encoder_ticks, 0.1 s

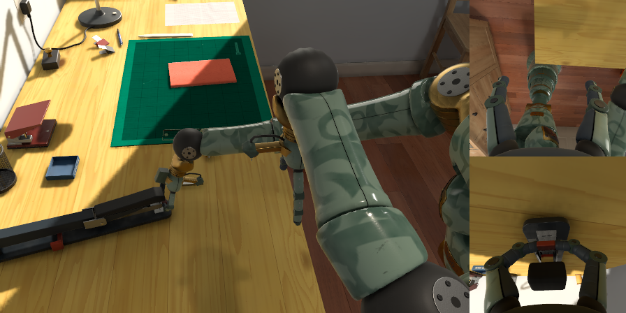R joints 55 29 -32 45 49 -62 -107, 568 -289 23, 41 10 -91, -25 97 0, 14, tips 0 -14 84, 0 11 85. L joints 109 14 -76 95 -75 105 -5, 357 -32 325, 0 0 -100, 0 -100 0, 83, tips 0 50 96, 0 -49 97. Torso joints 335. Camera 473 349 740, -8 -74 -67, -100 9 1
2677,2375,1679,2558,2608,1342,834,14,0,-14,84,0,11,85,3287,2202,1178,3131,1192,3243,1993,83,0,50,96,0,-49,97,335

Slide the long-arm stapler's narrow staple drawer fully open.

2660,2388,1681,2592,2608,1334,848,0,0,-6,79,0,-2,76,3287,2202,1178,3132,1192,3243,1993,83,0,50,96,0,-49,97,335
